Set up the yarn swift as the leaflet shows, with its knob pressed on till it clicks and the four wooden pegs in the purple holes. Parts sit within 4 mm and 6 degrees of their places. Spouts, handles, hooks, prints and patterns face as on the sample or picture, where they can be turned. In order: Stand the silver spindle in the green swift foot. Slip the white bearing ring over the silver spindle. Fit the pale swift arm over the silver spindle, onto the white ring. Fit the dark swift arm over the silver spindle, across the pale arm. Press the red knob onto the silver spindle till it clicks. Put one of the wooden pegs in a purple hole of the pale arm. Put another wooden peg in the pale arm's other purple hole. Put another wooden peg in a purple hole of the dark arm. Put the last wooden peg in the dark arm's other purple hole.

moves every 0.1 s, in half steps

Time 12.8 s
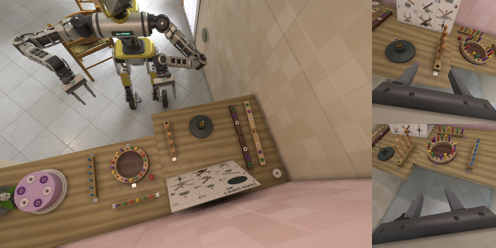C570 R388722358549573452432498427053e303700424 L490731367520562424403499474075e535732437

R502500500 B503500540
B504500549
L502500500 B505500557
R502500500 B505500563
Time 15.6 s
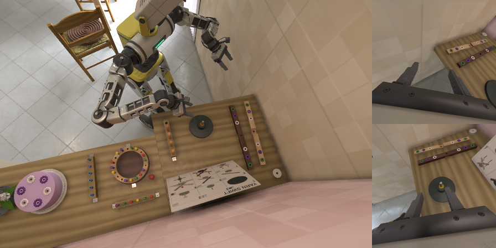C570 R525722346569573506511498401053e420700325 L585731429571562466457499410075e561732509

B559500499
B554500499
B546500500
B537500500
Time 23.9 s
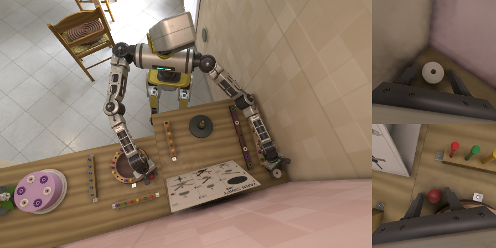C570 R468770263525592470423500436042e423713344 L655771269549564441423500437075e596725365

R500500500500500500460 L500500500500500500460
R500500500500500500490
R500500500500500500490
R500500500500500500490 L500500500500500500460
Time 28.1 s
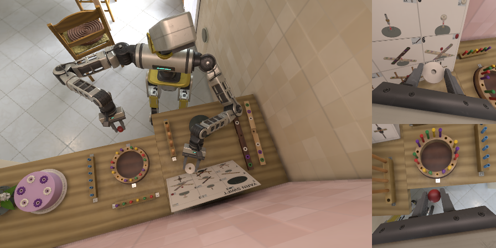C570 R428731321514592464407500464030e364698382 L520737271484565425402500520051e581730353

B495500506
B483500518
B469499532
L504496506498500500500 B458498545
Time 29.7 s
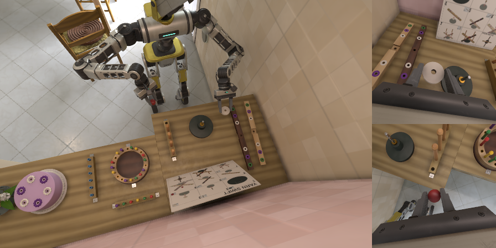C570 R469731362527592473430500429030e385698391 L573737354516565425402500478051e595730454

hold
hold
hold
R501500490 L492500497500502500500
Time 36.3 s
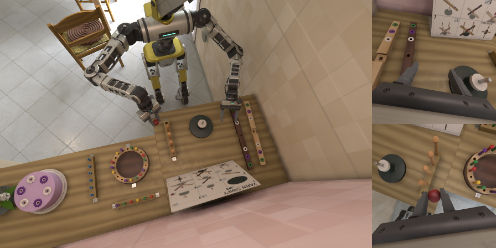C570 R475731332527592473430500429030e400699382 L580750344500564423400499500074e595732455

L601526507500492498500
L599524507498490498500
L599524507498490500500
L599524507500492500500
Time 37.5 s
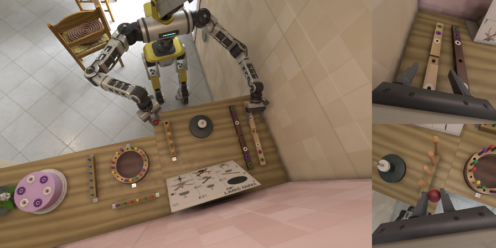C570 R475731332527592473430500429030e400699382 L625761347511563423401500486074e598729458

hold
hold
hold
L500502500
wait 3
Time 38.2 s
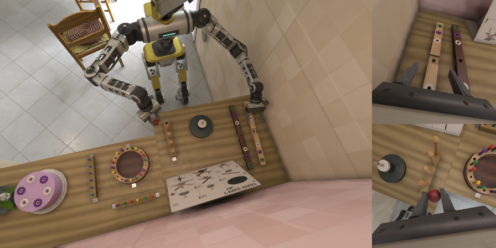C570 R475731332527592473430500429030e400699382 L625762347511563423401500486074e598729458

L500508496500500500481
L501520492
L503532486
L503538482
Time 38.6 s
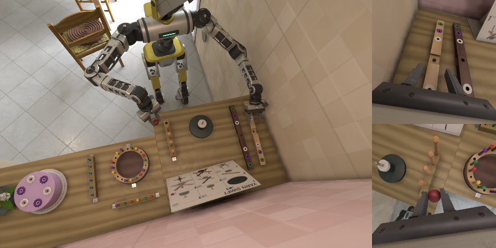C570 R475731332527592473430500429030e400699382 L625766345511563423401500486055e596730456

L501534486
L501522492
L502512496
hold
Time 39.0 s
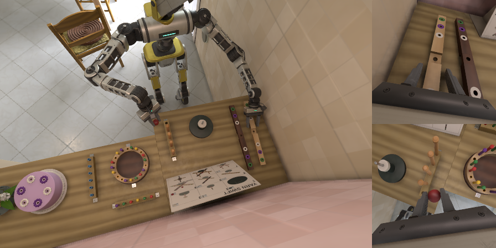C570 R475731332527592473430500429030e400699382 L626771343511563423401500486055e594732452

hold
hold
hold
L500500500500500500460
L500500500500500500460
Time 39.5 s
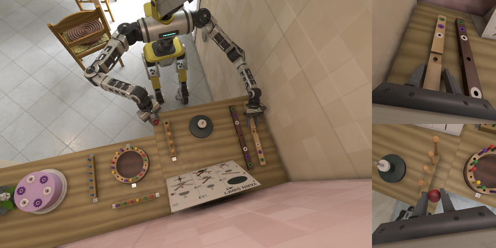C570 R475731332527592473430500429030e400699382 L626771343511563423401500486033e594732452

L500500500500500500460
L500500500500500500490
L500498500500500500490
L500488500500500500490
L498474500500502500500
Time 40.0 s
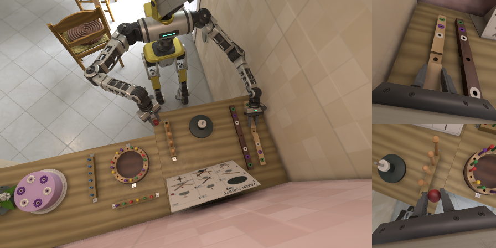C570 R475731332527592473430500429030e400699382 L625770343511563423401500486032e594731452

L486454501498504500500
L468442502498508500500
L436448505500516500500
L408458507500522500500
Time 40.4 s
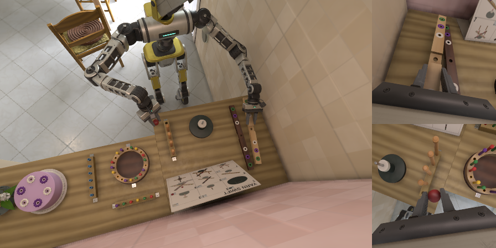C570 R475731332527592473430500429030e400699382 L615759343504563423400500495032e597729456

L394468508498526500500
L392468508498528500500
L392470510500526502500
L394468510500526500500
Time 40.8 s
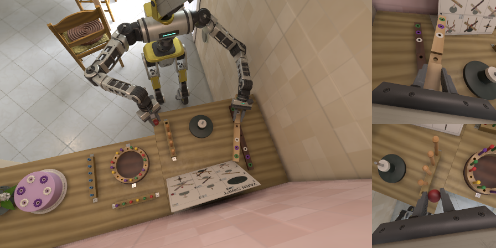C570 R475731332527592473430500429030e400699382 L591752345488563423401500515032e598729459

L394468508498528500500
L394468508498526502500
L394468510500526500500
L394468510500526500500
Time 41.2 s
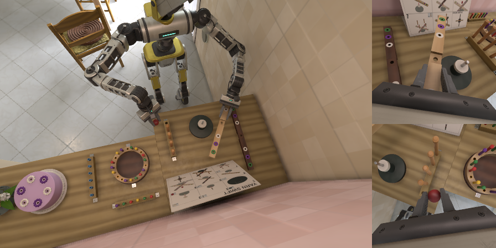C570 R475731332527592473430500429030e400699382 L568745347473563427406500535032e597729456

L394468510498526500500
L398472510498526502500
L414490508500522502500
L438508507500516500500
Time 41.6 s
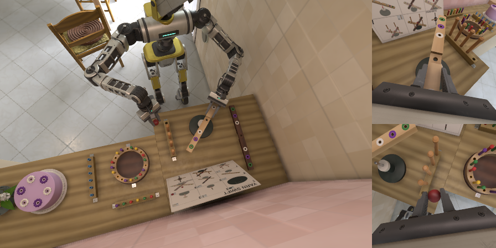C570 R475731332527592473430500429030e400699382 L547742349460563433414500551032e594729450

L468520504
L490522501
L500514500
hold
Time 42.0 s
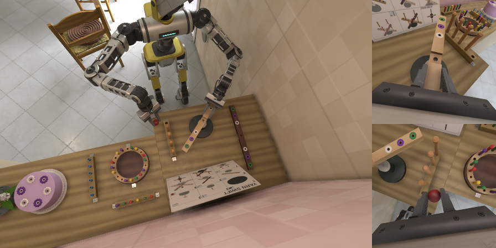C570 R475731332527592473430500429030e400699382 L545746349459563434415500552032e592731450

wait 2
L500502500
L500506498
L500508498498502502500
L500510500
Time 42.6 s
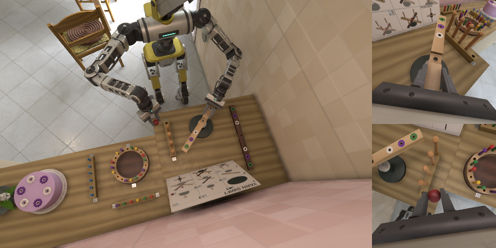C570 R475731332527592473430500429030e400699382 L545747349459563434415500553032e592732450

L502510500
L502510500
L500510500
L500510500
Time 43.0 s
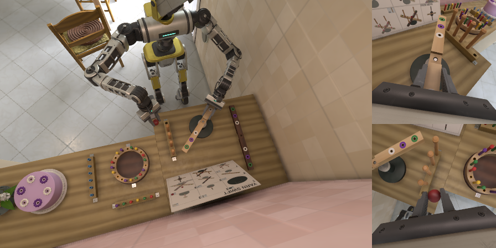C570 R475731332527592473430500429030e400699382 L545750349458562434415500553032e592733451

L500510500
L498510500
L498510500
L500510500
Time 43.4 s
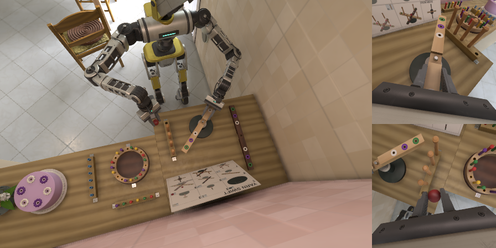C570 R475731332527592473430500429030e400699382 L545752349458562434415500553032e592734451

L500508500
L500508500
L500510500
L500512502
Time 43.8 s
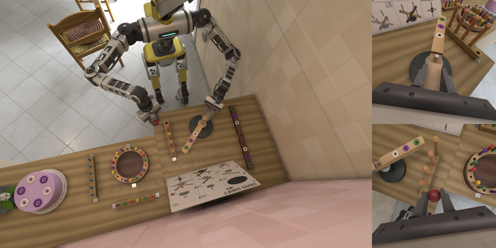C570 R475731332527592473430500429030e400699382 L545755349458562434415500553032e591735452

L500510502
L500508500
hold
L500502500
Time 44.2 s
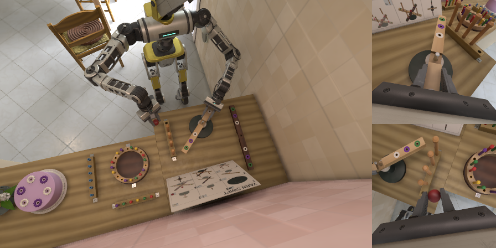C570 R475731332527592473430500429030e400699382 L545756349458562434415500553032e591736452

hold
hold
L500502500502500498523
hold
hold
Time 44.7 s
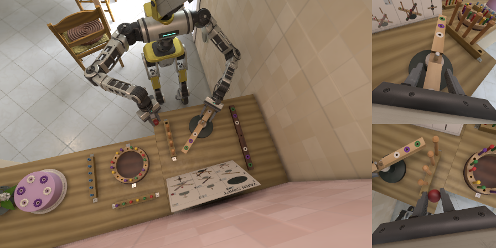C570 R475731332527592473430500429030e400699382 L545756349459563434415500553055e591736452

hold
L500494500
L500486500
L500470500
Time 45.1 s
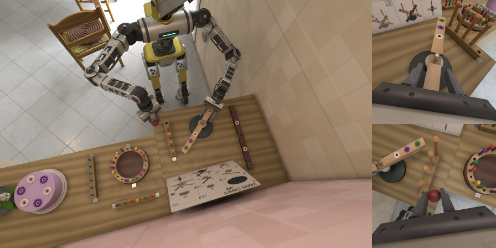C570 R475731332527592473430500429030e400699382 L545754349459563434415500553055e591735452

L502450500500498500500
L522454494500490500500
L555478488500478500500
L581504484500470500500
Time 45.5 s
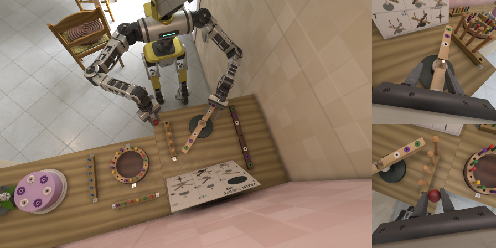C570 R475731332527592473430500429030e400699382 L553747347467563430410500543055e593732451

L587518484500468500500
L587526484500466500500
L587526484500466500500
L587526484500466500500
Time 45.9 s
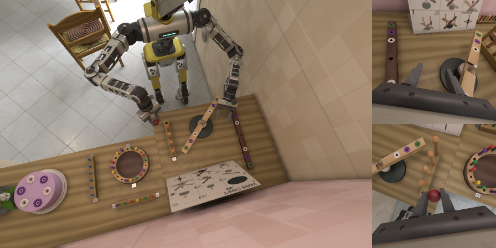C570 R475731332527592473430500429030e400699382 L573752344485563424402500519055e595732455

L587526484500466500500
L585526484500468498500
L585526486500468498500
L579524488500468500500
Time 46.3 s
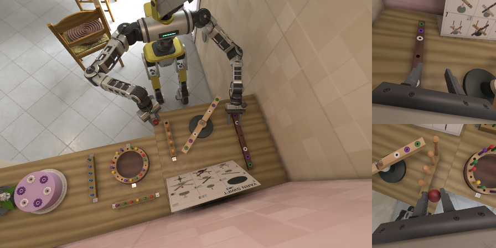C570 R475731332527592473430500429030e400699382 L592758340505563423400500494055e594733455

L567520489500472500500
L550514492500480498500
L532508496500488498500
L518504497500494500500
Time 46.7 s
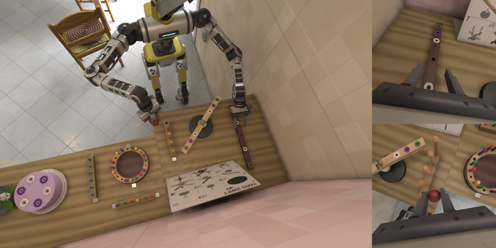C570 R475731332527592473430500429030e400699382 L602761339515563424402501480055e593734453

hold
hold
L500500500
hold
L500506498
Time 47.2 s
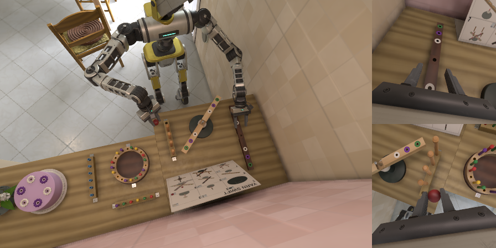C570 R475731332527592473430500429030e400699382 L602761339516563424402500480055e593734452

L502514494
L501526490
L503538484498498500500
L503540484
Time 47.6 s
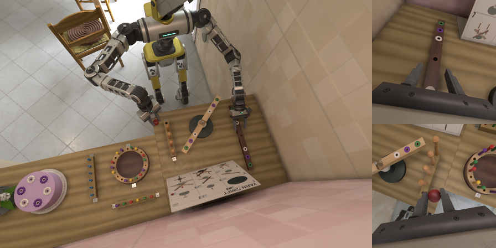C570 R475731332527592473430500429030e400699382 L603768336516563424402500479055e590735450

L501532488500500500500
L500518494
L502506498
hold
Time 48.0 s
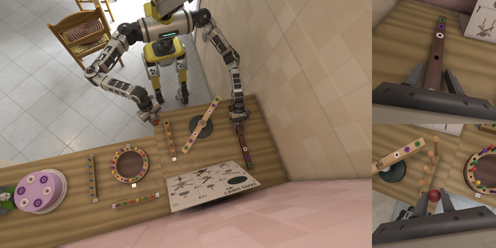C570 R475731332527592473430500429030e400699382 L603771335516563424402500480055e588736449

hold
L498500500
L498500500500500500460
L500500500500500500460
L500500500500500500462
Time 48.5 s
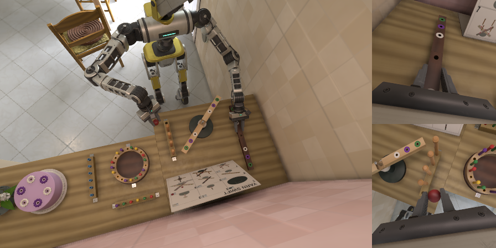C570 R475731332527592473430500429030e400699382 L603771335516563424402500480032e588736449

hold
L500494500
L500486500
L500466500
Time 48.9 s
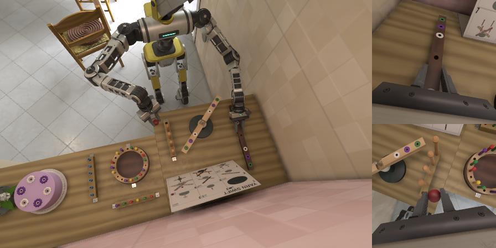C570 R475731332527592473430500429030e400699382 L603770335516563424402500480032e589736449

L500444504
L495426516
L488418533498498500500
L469426538498492500500
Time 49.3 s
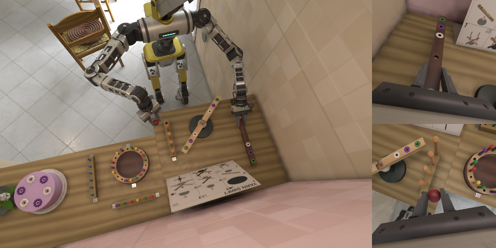C570 R475731332527592473430500429030e400699382 L601753340517563424403500478032e593732452

L442442530500482500500
L419462520500474500500
L409474511498470500500
L406484507498468500500e462502451
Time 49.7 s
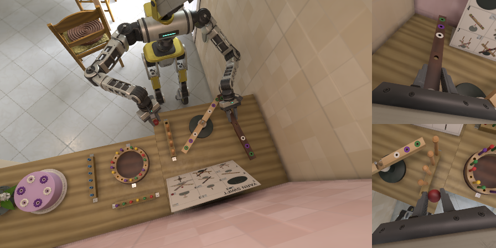C570 R475731332527592473430500429030e400699382 L583746344532563429409500458032e590734449

L404488505500468500500e466482442
L404490503500470500500e463468435
L404490505500470500500e455460431
L406490505498468500500e445456430
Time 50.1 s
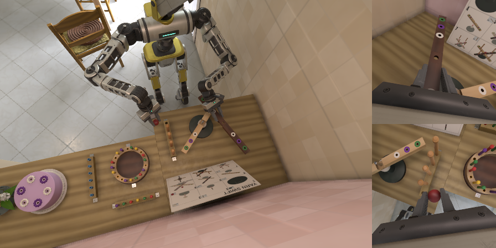C570 R475731332527592473430500429030e400699382 L562744345549563440422500437032e581728434

L404490505498468502500e433454431
L404490507500468502500e423450434
L404490507500468500500e413444438
L416500506500474500500e420452454
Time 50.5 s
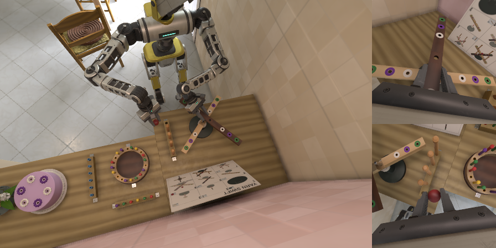C570 R475731332527592473430500429030e400699382 L541742346563563454440500420032e564717419

L438518505500480500500e434472471
L466530503500488500500e459488485
L486528501e486494495
L498518500e502494500
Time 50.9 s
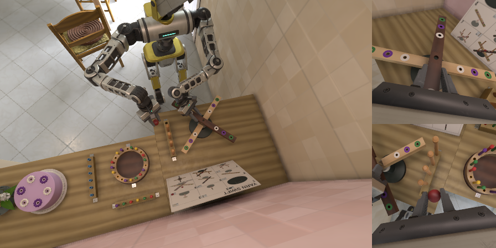C570 R475731332527592473430500429030e400699382 L534748347566563459447500415032e554712415

Le502498500
hold
hold
L500500500
L498504500498500498500
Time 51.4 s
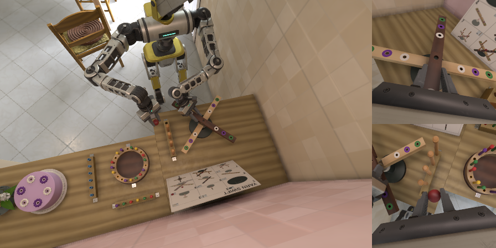C570 R475731332527592473430500429030e400699382 L535748347566563459447500416032e554712415

L498506500498498498500e496494498
L498508500e496490496
L500508498e498492498
L500510500e498496498
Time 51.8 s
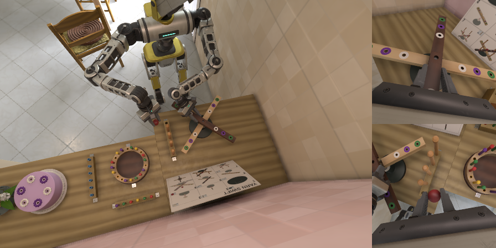C570 R475731332527592473430500429030e400699382 L535750346566562459447500415032e554711415

L498510500e498492498
L498510500e498494498
L500508500e498494498
L500510500e498494498
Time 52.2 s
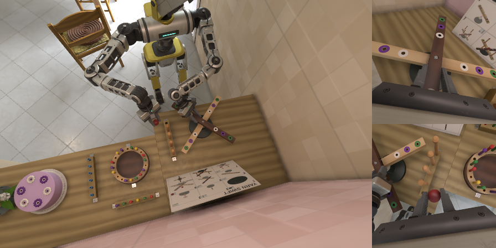C570 R475731332527592473430500429030e400699382 L534752347566562459447500415032e554710414

L500510500e498494498
L500510500e498492498
L500510500e498492498
L500508500e498492498
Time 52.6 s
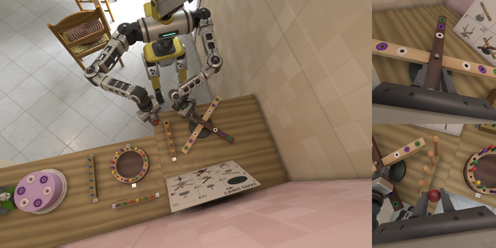C570 R475731332527592473430500429030e400699382 L535755346566562459447500415032e553708414

L500508500e500494500
Le500494500
hold
hold
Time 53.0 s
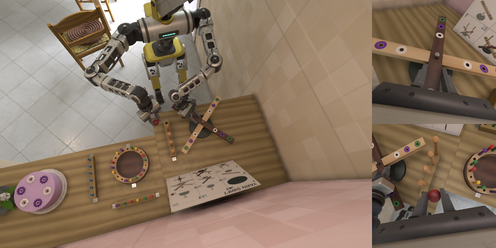C570 R475731332527592473430500429030e400699382 L535756346566562459447500415032e553707414

L500500500500500500523
hold
hold
hold
hold
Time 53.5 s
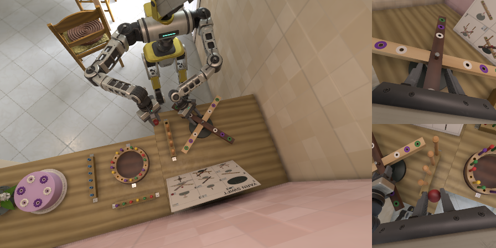C570 R475731332527592473430500429030e400699382 L535756346566562459447500415055e553707414

L500490500
L498476500e500474498
L498456502500502500500e508458499
L497444508500508500500e520454503
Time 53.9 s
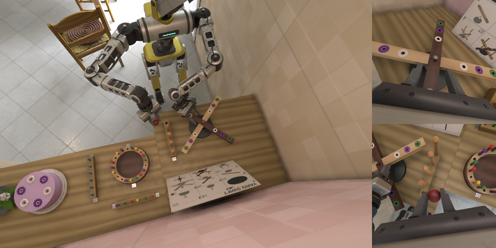C570 R475731332527592473430500429030e400699382 L534751347566562458447499415055e553702414

L491456519500520500500e535468507
R502498500 L486474527500530500500
R510502501 L484490531502534500500
R522504502 L482496533502536500500
